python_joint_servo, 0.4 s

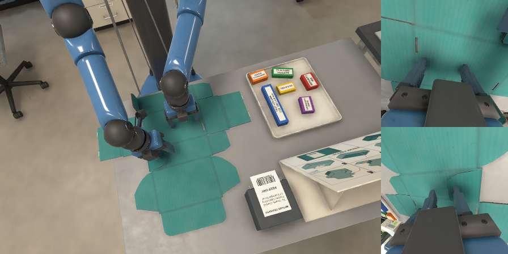R joints -12 27 47 22 -72 3, 560 -31 31, -1 37 -93, 4 -93 -37, 40. L joints -24 10 73 0 -83 27, 453 51 15, 1 0 -100, 5 -100 0, 80. Torso joints 799. Base. Camera 862 73 805, -43 0 -90, 19 98 -10
right.servo_j([-0.208, 0.478, 0.821, 0.393, -1.254, 0.051])
right.gripper.move(0.040)
left.servo_j([-0.414, 0.171, 1.280, -0.002, -1.449, 0.465])
left.gripper.move(0.080)
torso.move(0.799)
base.move(0.000, 0.000, 0.000)

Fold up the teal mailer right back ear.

right.servo_j([-0.217, 0.441, 1.021, 0.245, -1.427, 0.146])
left.servo_j([-0.414, 0.177, 1.244, 0.002, -1.420, 0.463])
torso.move(0.798)
